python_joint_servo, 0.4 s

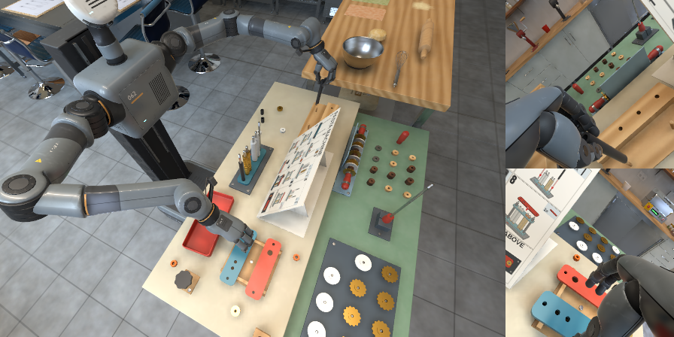R joints 80 84 -93 114 58 -46 65, 624 -280 133, 0 -1 -100, 100 0 0, 70, tips 17 3 124, 28 90 125, 6 90 124, -16 90 121. L joints 48 81 -41 83 83 -57 9, 663 474 188, 0 0 -100, -100 9 0, 7, tips 17 -33 124, 24 -58 124, 6 -57 124, -13 -51 121. Torso joints 609. Base. Camera 799 -430 857, -27 46 -85, 89 44 -5
right.servo_j([1.398, 1.471, -1.625, 1.990, 1.010, -0.807, 1.130])
right.gripper.move(0.070)
right.move_thumb(0.017, 0.003, 0.124)
right.move_index(0.028, 0.090, 0.125)
right.move_middle(0.006, 0.090, 0.124)
right.move_ring(-0.016, 0.090, 0.121)
left.servo_j([0.835, 1.414, -0.721, 1.457, 1.453, -0.992, 0.150])
left.gripper.move(0.007)
left.move_thumb(0.017, -0.033, 0.124)
left.move_index(0.024, -0.058, 0.124)
left.move_middle(0.006, -0.057, 0.124)
left.move_ring(-0.013, -0.051, 0.121)
torso.move(0.609)
base.move(0.000, 0.000, 0.000)

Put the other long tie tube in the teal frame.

right.servo_j([1.398, 1.472, -1.625, 1.990, 1.010, -0.807, 1.130])
right.move_thumb(0.017, 0.004, 0.124)
right.move_ring(-0.017, 0.091, 0.121)
left.servo_j([0.824, 1.501, -0.711, 1.718, 1.330, -1.056, 0.497])
left.gripper.move(0.000)
left.move_thumb(0.018, -0.044, 0.120)
left.move_index(0.023, -0.050, 0.122)
left.move_middle(0.006, -0.052, 0.123)
left.move_ring(-0.013, -0.052, 0.121)
